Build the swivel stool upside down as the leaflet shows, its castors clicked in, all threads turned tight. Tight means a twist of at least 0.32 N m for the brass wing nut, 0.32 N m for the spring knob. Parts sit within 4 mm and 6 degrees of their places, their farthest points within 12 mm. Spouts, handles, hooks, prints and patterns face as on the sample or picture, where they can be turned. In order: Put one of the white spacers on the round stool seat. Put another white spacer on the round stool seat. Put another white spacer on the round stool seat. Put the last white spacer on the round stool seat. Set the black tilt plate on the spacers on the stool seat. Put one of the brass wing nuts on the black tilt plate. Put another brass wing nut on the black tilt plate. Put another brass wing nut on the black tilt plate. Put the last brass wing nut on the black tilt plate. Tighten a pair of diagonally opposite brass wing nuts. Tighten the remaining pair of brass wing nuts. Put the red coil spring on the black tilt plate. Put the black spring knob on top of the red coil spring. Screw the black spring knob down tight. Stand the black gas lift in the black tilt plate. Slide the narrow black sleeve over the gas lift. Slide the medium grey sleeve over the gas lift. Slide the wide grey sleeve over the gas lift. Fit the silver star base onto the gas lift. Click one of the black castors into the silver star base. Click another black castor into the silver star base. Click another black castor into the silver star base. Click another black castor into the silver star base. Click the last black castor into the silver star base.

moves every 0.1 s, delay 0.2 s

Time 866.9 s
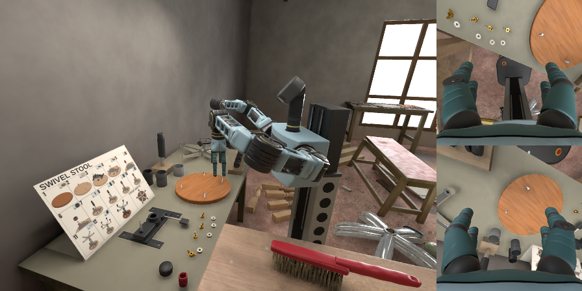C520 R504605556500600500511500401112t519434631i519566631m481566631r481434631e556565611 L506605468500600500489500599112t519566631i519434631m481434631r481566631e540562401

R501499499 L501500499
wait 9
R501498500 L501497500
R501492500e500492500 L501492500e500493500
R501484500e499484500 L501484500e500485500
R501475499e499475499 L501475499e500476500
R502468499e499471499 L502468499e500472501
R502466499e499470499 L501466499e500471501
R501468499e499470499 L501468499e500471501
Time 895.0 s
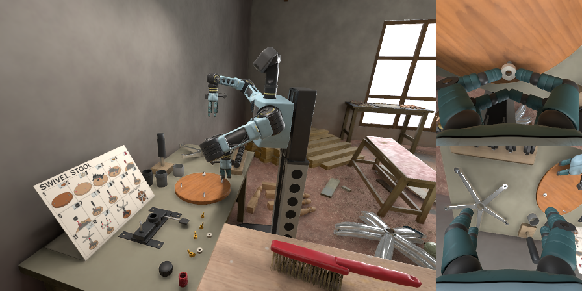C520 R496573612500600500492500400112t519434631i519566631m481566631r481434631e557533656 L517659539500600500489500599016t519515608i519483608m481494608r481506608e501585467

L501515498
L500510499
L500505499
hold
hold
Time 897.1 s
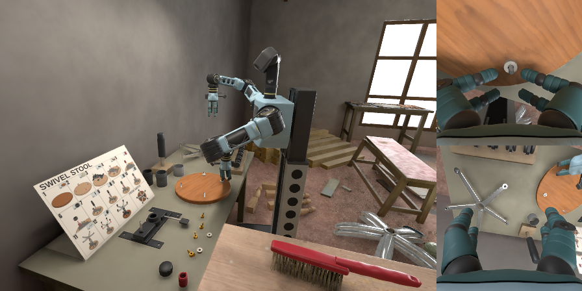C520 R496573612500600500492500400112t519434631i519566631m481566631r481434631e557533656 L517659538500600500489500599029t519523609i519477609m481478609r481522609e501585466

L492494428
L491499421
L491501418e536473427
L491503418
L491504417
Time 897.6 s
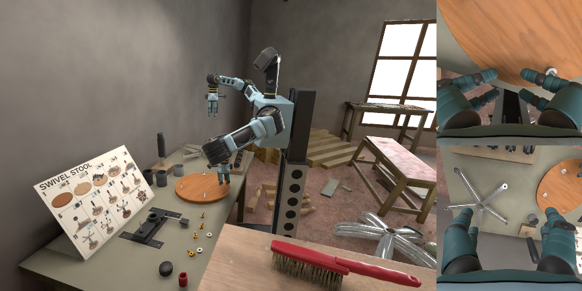C520 R496573611500600500492500400112t519434631i519566631m481566631r481434631e557533656 L513655514500600501489499599029t519523609i519477609m481477609r481523609e505578444

L491505417t500501500
L491505417
L491506417
L491507417
L491508418
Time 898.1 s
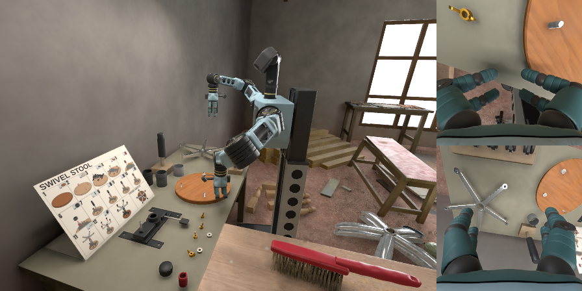C520 R496573611500600500492500400112t519434631i519566631m481566631r481434631e557533656 L509657481500600501489499599030t519523609i519477609m481477609r481523609e526567417

L491509418
L491509421i500499500m500499500
L492509427
L493508439
L495506455
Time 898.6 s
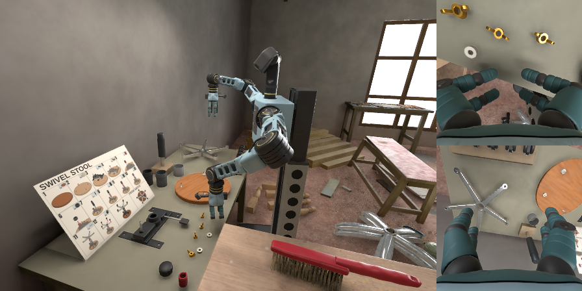C520 R496573611500600500492500400112t519434631i519566631m481566631r481434631e557533656 L504660449500600501489499599031t519524609i519477609m481477609r481523609e549561407

L498505472
L501506486
L503507494
L503506498
L502504500
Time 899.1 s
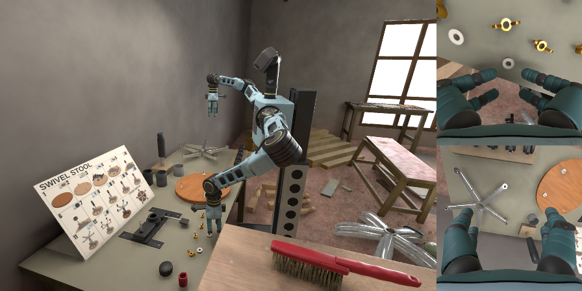C520 R496573611500600500492500400112t519434631i519566631m481566631r481434631e557533655 L503663434500600500489500599031t519524609i519476609m481476609r481523609e555560406

L502502501
hold
hold
hold
L501500500
hold
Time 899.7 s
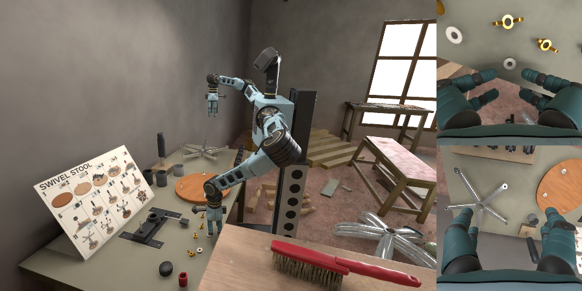C520 R496573611500600500492500400112t519434631i519566631m481566631r481434631e557533655 L503665434500600500489500599031t519524609i519476609m481476609r481523609e554560406

hold
hold
hold
L500500501
hold
hold
L501499501
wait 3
L501503500
L501507500
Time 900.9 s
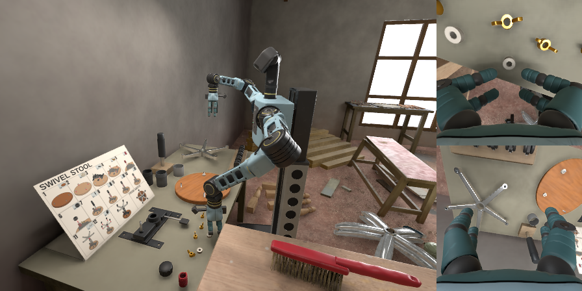C520 R496573611500600500492500400112t519434631i519566631m481566631r481434631e557533655 L503665434500600500489500599031t519524609i519476609m481476609r481523609e554560406

L501512500500501500500
L501516500
L501515500
L501513500t500495500i500505500m500505500r500495500
L501511500
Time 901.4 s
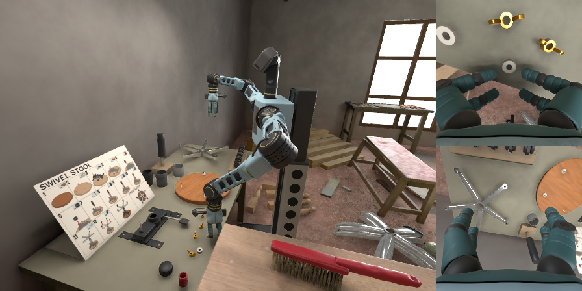C520 R496573611500600500492500400112t519434631i519566631m481566631r481434631e557533655 L503669434500600500490500599031t519524609i519476609m481476609r481523609e552561407

L501509500t500495500i500505500m500505500
L501506500t500495500i500505500m500505500r500495500
Lt500495500i500505500m500505500r500495500
Lt500495500i500505500m500505500
Lt500501500i500499500m500505500r500495500
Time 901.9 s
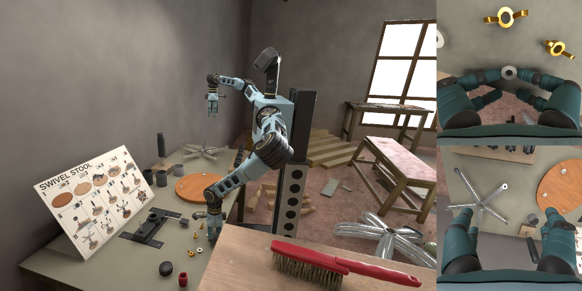C520 R496573611500600500492500400112t519434631i519566631m481566631r481434631e557533656 L503673434500600500490500599018t519517609i519482609m481483609r481517609e549562407

Lm500505500r500496500
Lm500505500r500496500
L501498500m500504501r500496501
L501493500m500504501r500496501
L500487504m500505501r500495501
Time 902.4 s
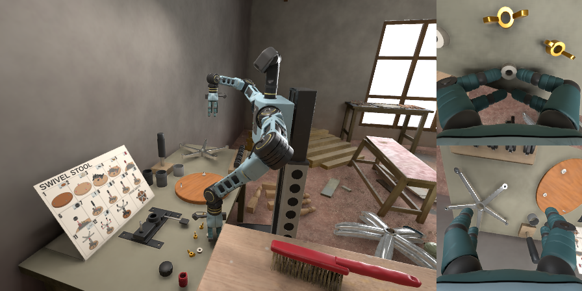C520 R496573611500600500492500400112t519434631i519566631m481566631r481434631e557533655 L503673434500600500490500599018t519517608i519482608m481490608r481511608e549562407

L499481511m500505500r500495500
L497478523t500498499i500503499m500502498r500498498
L495476536t500497499m500502497r500498497
L492474549i500503499
L490471562e471502506
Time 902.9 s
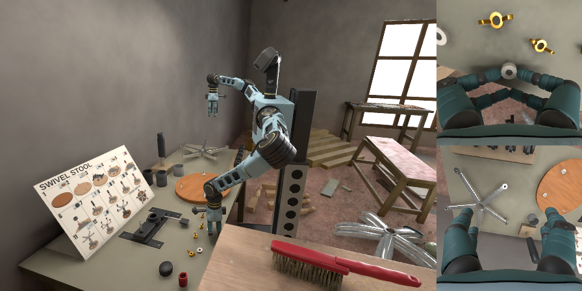C520 R496573611500600500492500400112t519434631i519566631m481566631r481434631e557533655 L503667438500600500490500599018t519517609i519482609m481494609r481507609e551561407

L488470570i500503499e459502511
L488470575
L488472577
L488475579
L489480577t500498499i500504498m500503498r500497498
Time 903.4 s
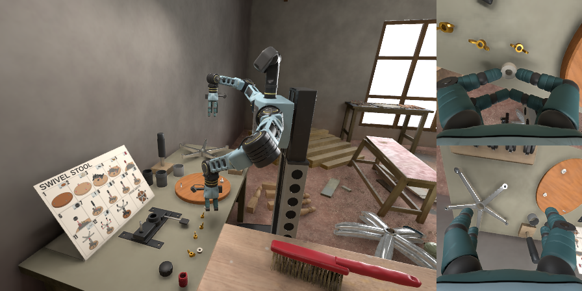C520 R496573611500600500492500400112t519434631i519566631m481566631r481434631e557533656 L499656464500600500490500599017t519516609i519483609m481494608r481507608e540562410

L490487573
L492494561e451506540
L494499546t500497499i500504498e464505533
L497503529i500505498m500504498r500496498
L500505515i500505497
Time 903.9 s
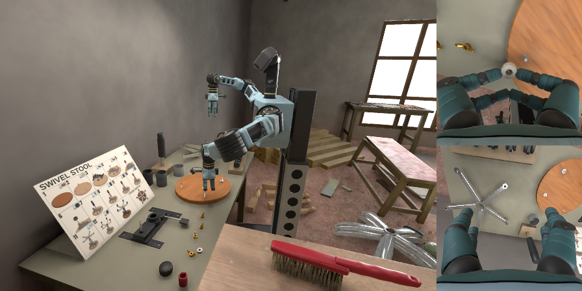C520 R496573611500600500492500400112t519434631i519566631m481566631r481434631e557533656 L494650492500600499490501599016t519516609i519483609m481494608r481507608e517565424

L503507506
L503506501t500498499i500503498m500505497r500495497
L503505500t500498499i500502500
Lt500496502i500502503m500502501r500498501
Lt500497502i500502503
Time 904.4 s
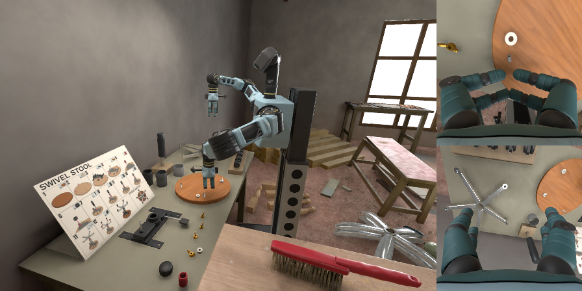C520 R496573611500600500492500400112t519434631i519566631m481566631r481434631e557533656 L494652498500600500490500599008t519512607i519488606m481494608r481506608e511566430

Lt500496501i500503502
L501500499t500495500i500504501m500502499
Lt500495500i500505500
Li500505500
Lt500499499i500502498m500505497r500495497
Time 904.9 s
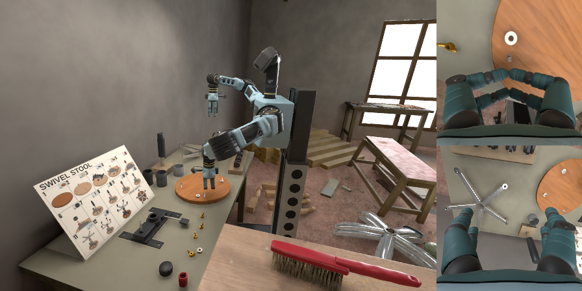C520 R496573611500600500492500400112t519434631i519566631m481566631r481434631e557533656 L495653498500600500490500599000t519506609i519492609m481494611r481507611e511567430

Li500502498
L499499499500505500500t500500498i500501498m500503497r500497497
L496499498500511500500t500504499i500498499m500497498r500503498
L492498497500521500500t500507500i500495500m500493498r500507498
L488498495500529500500r500506499
L485499494500535500500t500507501i500493501m500492500r500508500
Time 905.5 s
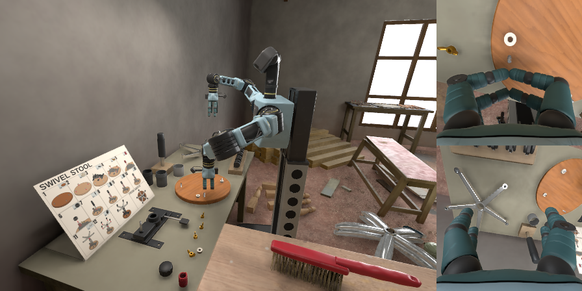C520 R496573611500600500492500400112t519434631i519566631m481566631r481434631e557533656 L494652497500600500496500600000t519508608i519492609m481493610r481508609e511567430

L484500494500538500500t500505500i500494500m500493500r500506500
L484503494500539501500t500506500i500493500m500493500r500506500
L485504494500539501500t500505500i500494500m500495500r500505500
L486506494500539500500t500506500i500494500m500495500r500506500
L487508494500538500500t500505500i500495500m500495500r500506500e495497505
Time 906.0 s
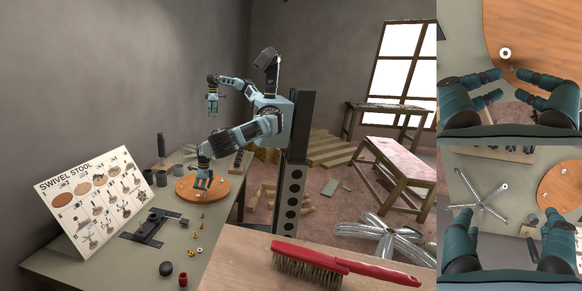C520 R496573611500600500492500400112t519434631i519566631m481566631r481434631e557533656 L488653496500600500543500590019t519518609i519483609m481482609r481517609e511565430

L489508496500532500500i500496500r500504500
L493507497500525500500
L497506497
L500506497
L502506497500503501500
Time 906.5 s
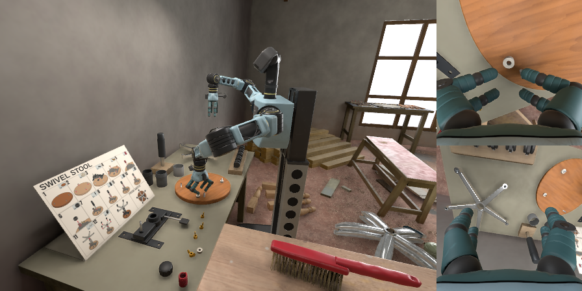C520 R496573611500600500492500400112t519434631i519566631m481566631r481434631e557533656 L483656494500600500578500562031t519523609i519477609m481477609r481523609e509564432

L502506497
hold
hold
hold
hold
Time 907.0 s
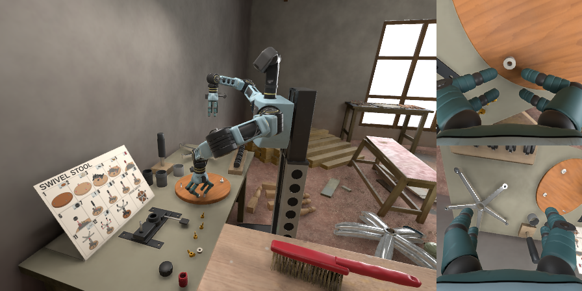C520 R496573611500600500492500400112t519434631i519566631m481566631r481434631e557533656 L483658493500600500581500559031t519523609i519476609m481477609r481524609e509565432

L501504500
L501507500
L501513500
L500515500
L500515500
L501513500501500500500t500495500i500505500m500505500r500495500
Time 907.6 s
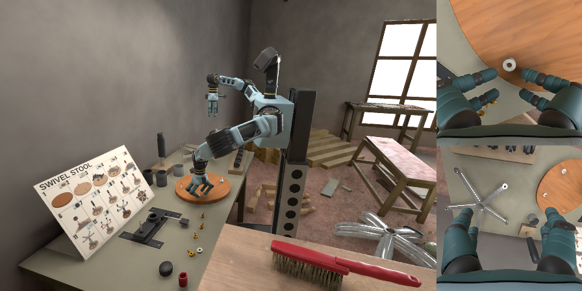C520 R496573611500600500492500400112t519434631i519566631m481566631r481434631e557533656 L483660493500600500581500559031t519523609i519476609m481477609r481524609e509566432

L501511500
L501509499t500495500i500505500m500505500r500495500
L501506499t500495500i500505500m500505500r500495500
Lt500495500i500505500m500505500r500495500
Lt500495500i500505500m500505500r500495500
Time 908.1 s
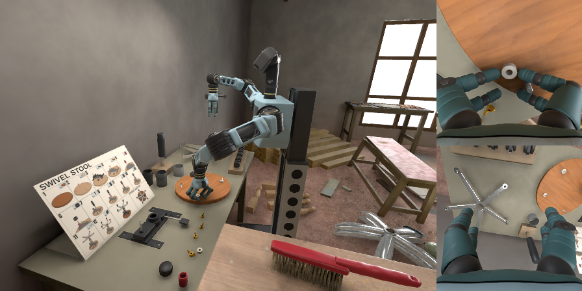C520 R496573611500600500492500400112t519434631i519566631m481566631r481434631e557533656 L483665493500600500581500559022t519519609i519481609m481481609r481519609e508569434

Lt500501500i500499500m500499500r500495500
Li500499500m500499500r500495500
Lr500495500
Lr500495500
Lr500495500
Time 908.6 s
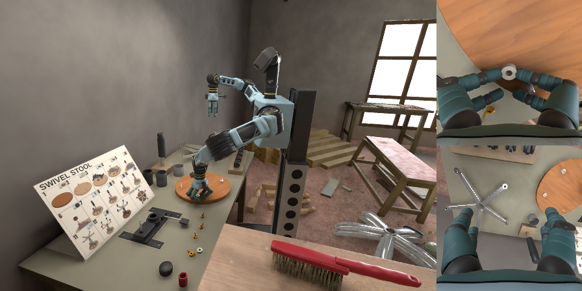C520 R496573611500600500492500400112t519434631i519566631m481566631r481434631e557533656 L483666493500600501581500559017t519516609i519483609m481484609r481512609e509569434

Lr500495501
L501497499t500499500i500501500m500502499r500500499
L501492499t500498499i500504498m500505497r500499498
L503485499t500497498i500505497m500506497r500498497
L506477500
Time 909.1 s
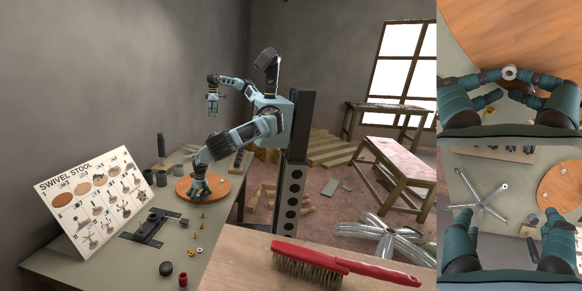C520 R496573611500600500492500400112t519434631i519566631m481566631r481434631e557533656 L483666493500600500581500559018t519517609i519483609m481483609r481506609e509569434

L513471500t500497499i500505498
L520465500
L522468500t500497499
L520475500
L515486499
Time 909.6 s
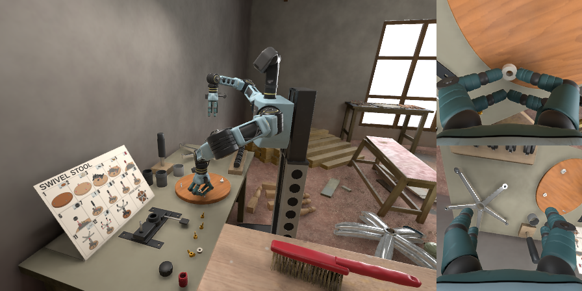C520 R496573611500600500492500400112t519434631i519566631m481566631r481434631e557533656 L486657493499600501581500559015t519516609i519484608m481489607r481504606e511565430

L510496498e501496499
L506503498
L503505497
L502504498
hold
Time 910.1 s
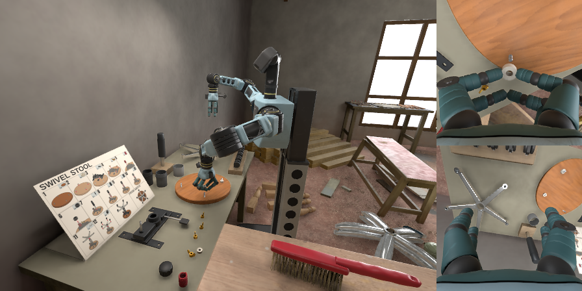C520 R496573611500600500492500400112t519434631i519566631m481566631r481434631e557533656 L492651493500600500581500559015t519516609i519484609m481489607r481504606e513562427

L501501499
hold
hold
L500505501
L500510503
L500515504
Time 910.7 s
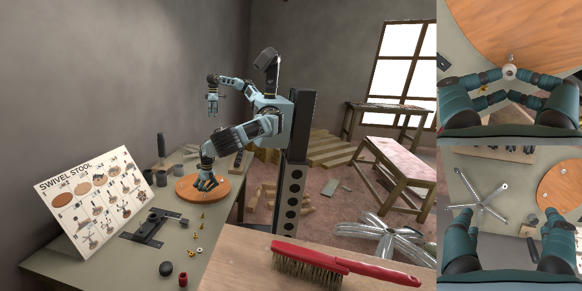C520 R496573611500600500492500400112t519434631i519566631m481566631r481434631e557533656 L492653492500600500581500559015t519516609i519484609m481489607r481504606e513563427

L500517504
L500516503
L500514501
L501515500500500500500
L501516500
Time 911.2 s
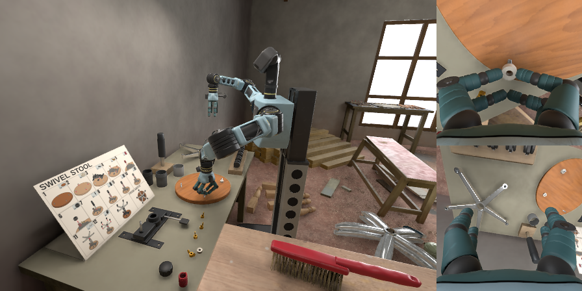C520 R496573611500600500492500400112t519434631i519566631m481566631r481434631e557533656 L492658493500600500581500559015t519516609i519484609m481489607r481504606e511565430

L501516500
L501515500
L501510500
hold
hold
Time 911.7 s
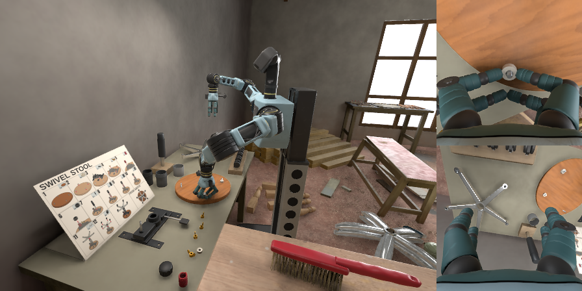C520 R496573611500600500492500400112t519434631i519566631m481566631r481434631e557533656 L492664494500600500581500559015t519516609i519484609m481489607r481504606e510568432

hold
hold
Lt500498499i500502499
Lt500499500i500499500
Lt500502500i500498500m500498500r500502500
Lt500505500i500496500m500495500r500505500
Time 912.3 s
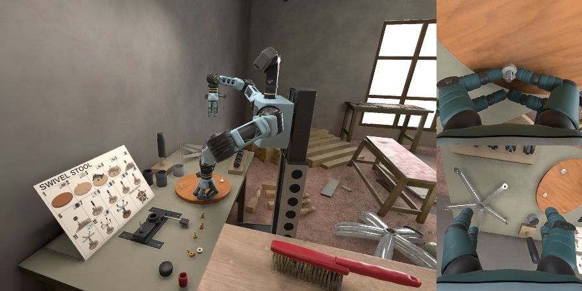C520 R496573611500600500492500400112t519434631i519566631m481566631r481434631e557533656 L492666494500600500581500559015t519516609i519484609m481489607r481504606e510569432

Lt500509500i500493500m500491501r500515501
Lt500506500i500494500m500491502r500516502
Lt500502500i500498500
Lr500507502
L500496500m500498501
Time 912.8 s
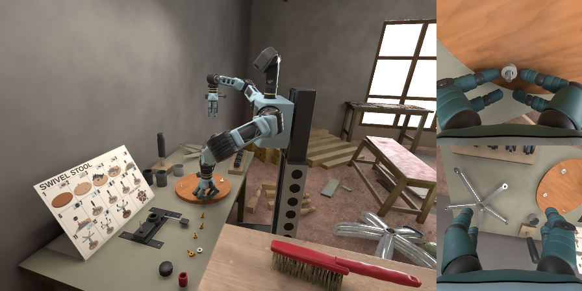C520 R496573611500600500492500400112t519434631i519566631m481566631r481434631e557533656 L492666494500600500581500559030t519523609i519477609m481482607r481515607e510569432

L500490500
L500482497500498500500
L501474493500495500500
L502473480500487500500m500499500
L502478460500477500500
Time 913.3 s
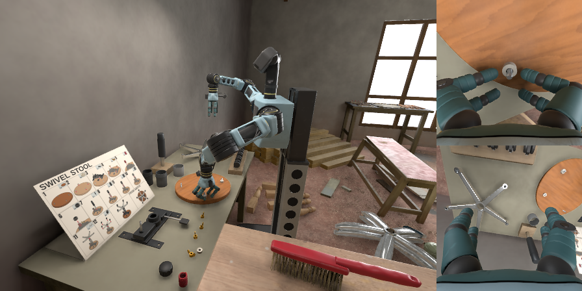C520 R496573611500600500492500400112t519434631i519566631m481566631r481434631e557533656 L492663494500600500581500559029t519523609i519477609m481478609r481522609e510568431

L503487442500467500500i500499500r500501500
L503493428500460500500
L504497422500456500500
L504500419499454499500
L504503418499453499500t500501500m500499500
